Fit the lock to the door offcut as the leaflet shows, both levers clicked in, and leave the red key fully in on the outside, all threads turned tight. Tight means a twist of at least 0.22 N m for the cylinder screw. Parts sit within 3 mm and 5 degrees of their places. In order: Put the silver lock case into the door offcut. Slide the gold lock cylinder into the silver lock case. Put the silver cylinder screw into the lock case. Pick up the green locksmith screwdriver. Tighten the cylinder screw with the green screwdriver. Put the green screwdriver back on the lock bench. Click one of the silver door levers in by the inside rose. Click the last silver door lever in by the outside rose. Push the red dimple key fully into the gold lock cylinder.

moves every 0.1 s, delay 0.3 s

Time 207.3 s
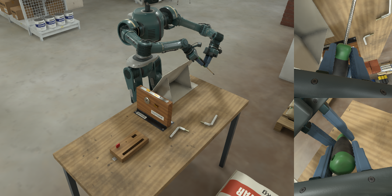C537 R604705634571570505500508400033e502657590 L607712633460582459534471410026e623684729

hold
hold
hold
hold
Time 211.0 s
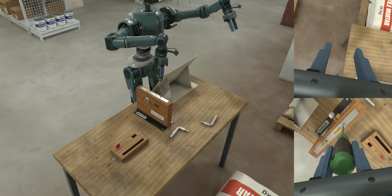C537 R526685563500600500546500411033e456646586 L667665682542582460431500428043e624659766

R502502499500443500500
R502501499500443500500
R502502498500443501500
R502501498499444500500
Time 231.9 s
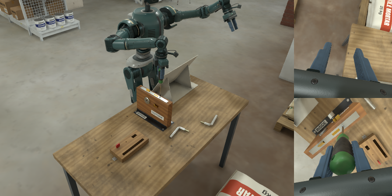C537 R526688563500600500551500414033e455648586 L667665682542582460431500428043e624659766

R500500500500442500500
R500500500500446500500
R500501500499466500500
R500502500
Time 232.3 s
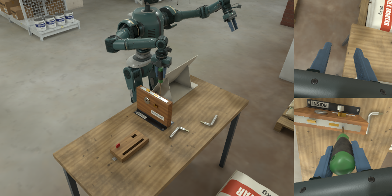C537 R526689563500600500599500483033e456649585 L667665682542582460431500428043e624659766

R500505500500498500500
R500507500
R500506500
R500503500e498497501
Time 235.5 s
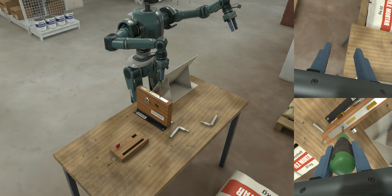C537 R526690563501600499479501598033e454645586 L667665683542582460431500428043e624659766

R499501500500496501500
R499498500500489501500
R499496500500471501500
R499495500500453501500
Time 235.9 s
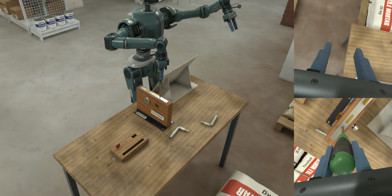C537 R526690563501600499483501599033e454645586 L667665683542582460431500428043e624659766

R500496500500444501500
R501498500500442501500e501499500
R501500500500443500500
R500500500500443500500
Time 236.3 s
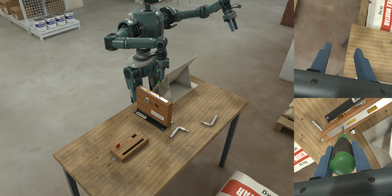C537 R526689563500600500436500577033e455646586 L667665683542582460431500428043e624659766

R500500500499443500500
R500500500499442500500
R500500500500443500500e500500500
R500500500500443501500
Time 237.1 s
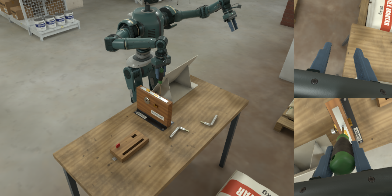C537 R526689563500600500432500427033e455647586 L667665682542582460431500428043e624659766

R500500500499443501500
R500499500500443500500
R500500500501442500500
R500500500500443500500
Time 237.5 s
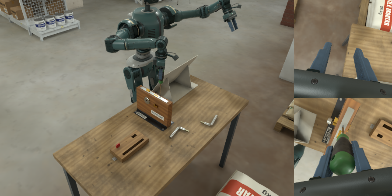C537 R526689563500600499511499401033e455648586 L667665682542582460431500428043e624659766

R500500500499443501500e501499500
R500500500499443501500
R501499500500443500500
R500500500500446500500
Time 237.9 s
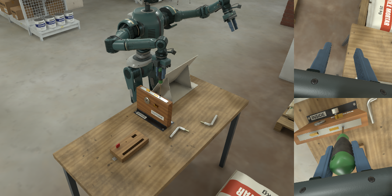C537 R526689563500600500583500444033e455649585 L667665682542582460431500428043e624659766

R499501500500466501500
R500502500500488501500
R501505500
R500507501
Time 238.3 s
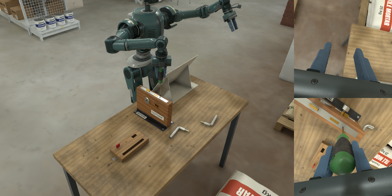C537 R526689563500600500598500519033e455650585 L667665682542582460431500428043e624659766

R499505501
R499504500
R500504500501500500500
hold
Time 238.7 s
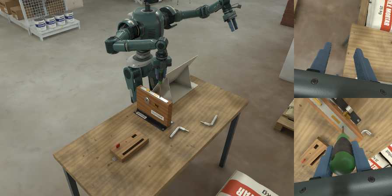C537 R526691563500600499597500524033e455650585 L667665683542582460431500428043e624659766

R500504500501503500500
R500504500501517500500
R500504500501532500500e498498501
R500504500501539500500e499496501
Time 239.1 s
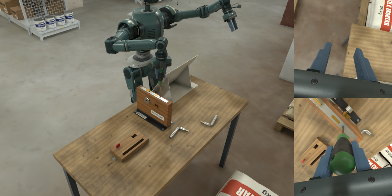C537 R526691563500600499597500523033e455650585 L667665683542582460431500428043e624659766

R499504500501540500500
R499504501501541500500
R499504501500541500500
R499504501501541500500
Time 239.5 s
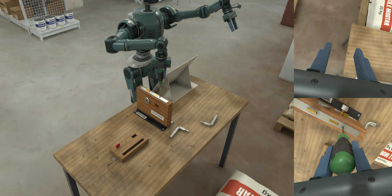C537 R526691563500600499598500478033e455649585 L667665683542582460431500428043e624659766

R499504500501541500500
R499504500501542500500
R499504500501541500500
R499504500501541500500e498497501
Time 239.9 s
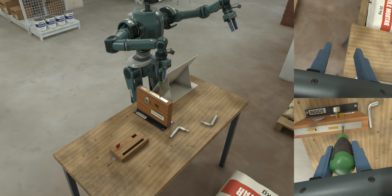C537 R526691563500600499569499427033e455649586 L667665683542582460431500428043e624659766

R499504500501541500500
R500504500501541500500
R500504500501541500500
R500504500501541500500
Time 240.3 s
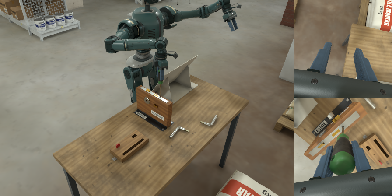C537 R526691563501600499515499401033e455648586 L667665683542582460431500428043e624659766

R499504500501541500500
R499504500500541500500
R499504500500541500500e501497500
R500504500501541500500
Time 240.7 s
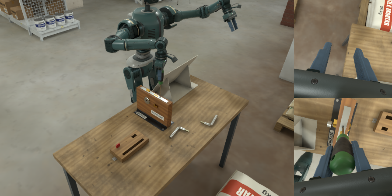C537 R526691563501600500457500410033e455648586 L667665683542582460431500428043e624659766

R500504499501540500500
R499504500501540500500
R499504500500541500500
R499504500500542500500
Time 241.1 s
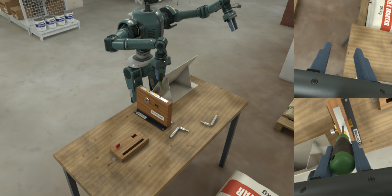C537 R526691563501600499414500450033e455647586 L667665683542582460431500428043e624659766

R499504499501542501500e502497500
R499504499501541501500e500495501
R499504500501541501500
R499504500500541500500
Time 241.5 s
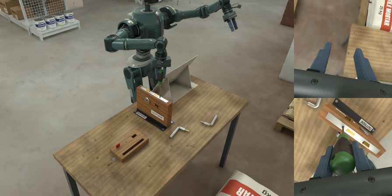C537 R526691563501600499400501507033e454647586 L667665683542582460431500428043e624659766

R499503500501541500500
R499503499501541501500
R499503500501541501500
R498503500501541501500
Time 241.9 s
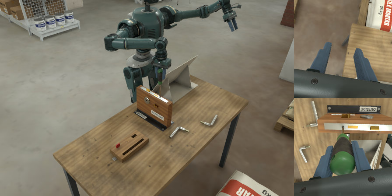C537 R526691563501600499422501562033e454646586 L667665683542582460431500428043e624659766

R498503500501538500500
R498503500501524501500
R499503500500509501500
hold
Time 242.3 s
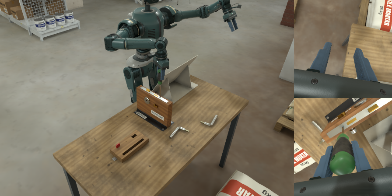C537 R526691563501600499470501595033e454646586 L667665683542582460431500428043e624659766

R499503500501501501500
hold
hold
R499500500500496501500
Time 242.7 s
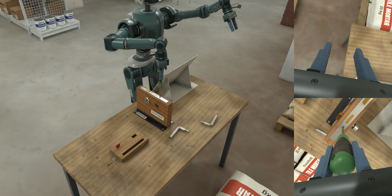C537 R526691563501600499483501599033e454646586 L667665683542582460431500428043e624659766

R499497500500488501500
R499495500500470501500e503496500
R499494500500453502500e503497500
R500496500500445501500e501499500
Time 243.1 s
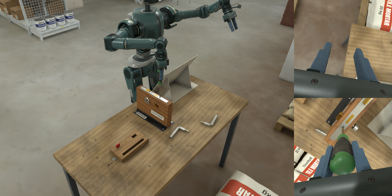C537 R526691563501600499479501598033e454646586 L667665682542582460431500428043e624659766

R500499500500443500500e499501500
R500500499500443500500
R500500500500443500500
R501500500499443501500
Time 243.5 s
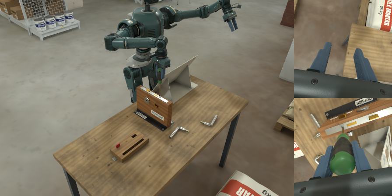C537 R525689563500600500421500562033e455646586 L667665682542582460431500428043e624659766

R501500500499443500500
R501500500500443500500e500500500
R500500500500443500500
R500499500500442501500
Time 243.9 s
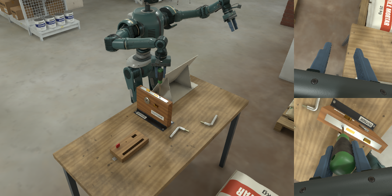C537 R526689563500600499402500481033e455647586 L667665682542582460431500428043e624659766

R500500500500443501500
R500500500500443500500
R500500500500443500500e500500500
R500500500500442500500
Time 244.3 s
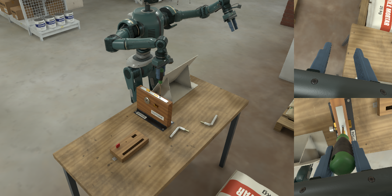C537 R526689563500600500450500413033e455648586 L667665682542582460431500428043e624659766

R501499500500442500500
R500500500500442501500
R500500500499442501500e500500500
R500500500500443500500
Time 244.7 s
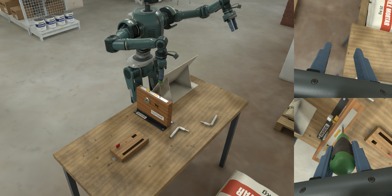C537 R526689563500600500532500405033e455649586 L667665683542582460431500428043e624659766

R500499500500443500500
R500500500500443500500
R500500500500447501500
R500500500500467501500e501499500
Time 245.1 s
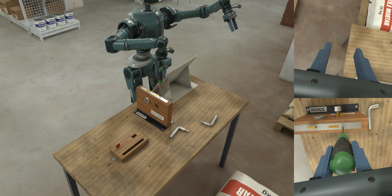C537 R526689563500600500593500463033e456649585 L667665682542582460431500428043e624659766

R500502500500487500500
R500505500
R499507500
R500506500500500500500
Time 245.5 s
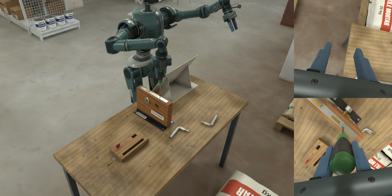C537 R526689563500600500597500523033e456650585 L667665682542582460431500428043e624659766

hold
hold
hold
R500503500500517500500
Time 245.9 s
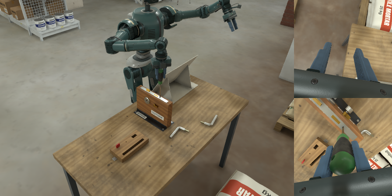C537 R526691563501600500597500524033e455650585 L667665683542582460431500428043e624659766

R500503500500533500500
R499503500500540500500
R499503500501541500500e498497501
R499503500501540500500
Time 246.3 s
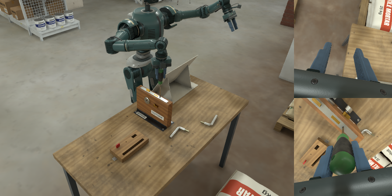C537 R526691563500600499600500508033e455650585 L667665683542582460431500428043e624659766

R499503501500541500500
R499503501500542500500
R499503500501541500500
R499503500501541500500
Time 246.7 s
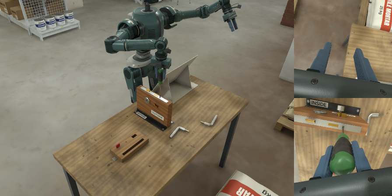C537 R526691563501600500587499451033e455649586 L667665683542582460431500428043e624659766

R500503500501541501500
R500503500501541501500e499497501
R499503500501541500500
R499503500501541500500
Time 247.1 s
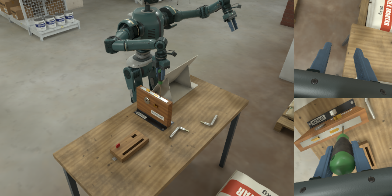C537 R526691563501600499544499410033e455650585 L667665683542582460431500428043e624659766

R499503500501540500500
R500503500500541501500
R500503500500541501500
R499503500501541500500
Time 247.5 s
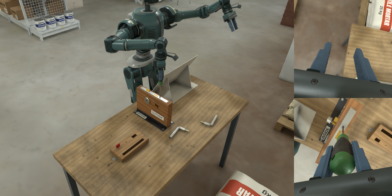C537 R526691563501600500486500401033e455649586 L667665683542582460431500428043e624659766

R500500500500493500500
hold
hold
hold
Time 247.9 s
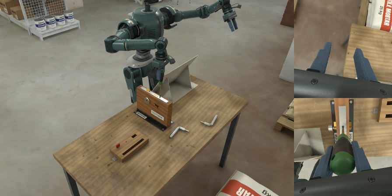C537 R526691563501600499439500421033e455649586 L667665683542582460431500428043e624659766

hold
R500502499500513501500
R500503499500524501500
R500503499500519501500
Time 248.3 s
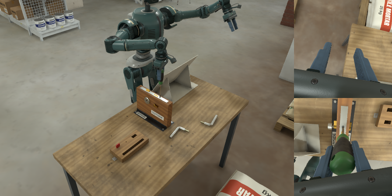C537 R526691563501600499456500410033e455649586 L667665682542582460431500428043e624659766

hold
hold
hold
R499502499500498500500
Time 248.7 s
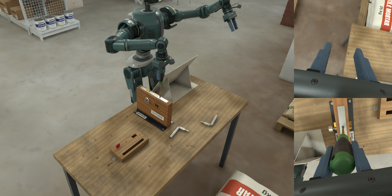C537 R526691563500600500438499422033e456649585 L667665683542582460431500428043e624659766

R499501499500495500500
R499498499500495500500
R500496500500497501500
R500495500
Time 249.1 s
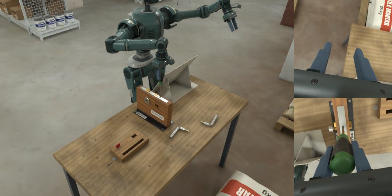C537 R526691563500600500440500420033e455649585 L667665683542582460431500428043e624659766

hold
hold
R500500500
R500498500 L498501499500499501511
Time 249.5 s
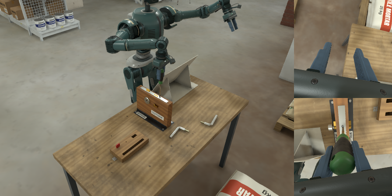C537 R526690563499600500443499418033e456649585 L667665682542582460431500428043e624659766

R500488500e501493501 L491506495500496505500
R502477501e502489502 L483512490500493510500
R510472508499499499500 L477518484499490516500
R520475516499497498500 L474522478498487521500
R534490527499494495500 L475522477498486524500
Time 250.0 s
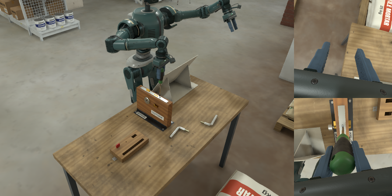C537 R526686563499600500443499418033e457646586 L664666681539584462434497425054e625660764

R546506536499491492500 L475522477499485525500
R549518540498488490500 L476520478499485525500
R548521539497487489500e519504498 L476518479498485524500
R548524539498487488500e520506498 L476517479498485524500
